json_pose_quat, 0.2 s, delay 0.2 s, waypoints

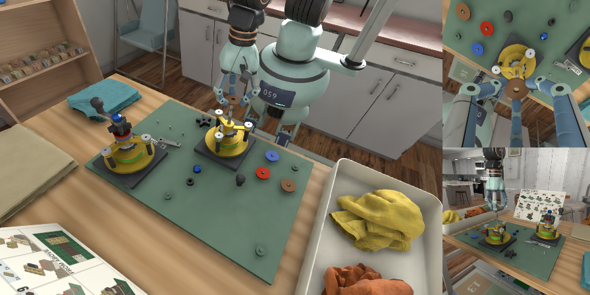R 371 -49 211, 0 0 -100, 7 -100 0, 38, tips 0 -27 146, 23 13 146, -24 14 146. Base. Camera 821 136 553, -60 -27 -75, -49 87 8
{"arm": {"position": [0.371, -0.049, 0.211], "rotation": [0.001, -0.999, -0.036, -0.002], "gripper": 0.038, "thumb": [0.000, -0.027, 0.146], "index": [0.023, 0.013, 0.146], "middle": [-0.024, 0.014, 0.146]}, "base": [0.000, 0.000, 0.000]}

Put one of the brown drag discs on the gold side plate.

{"arm": {"position": [0.371, -0.049, 0.210], "gripper": 0.023, "thumb": [0.000, -0.016, 0.143], "index": [0.012, 0.005, 0.141], "middle": [-0.012, 0.008, 0.141]}}
